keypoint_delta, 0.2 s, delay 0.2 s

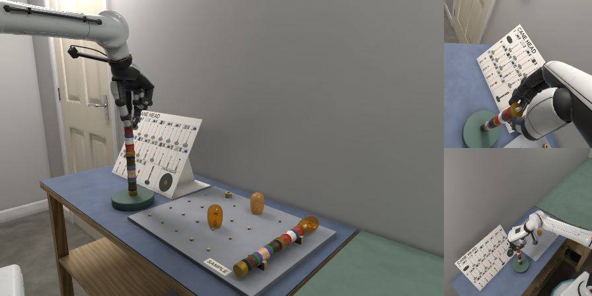R -295 155 972, -1 100 -1, 11 1 99, 15, tips 14 48 176, 34 85 178, 9 84 177, -14 60 80, -31 59 72. Base. Camera 429, 0 24 97, 100 0 0

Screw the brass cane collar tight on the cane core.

R499498500503500515500500484t519530489i496484494m499488495r499501499l501500500 B500500500
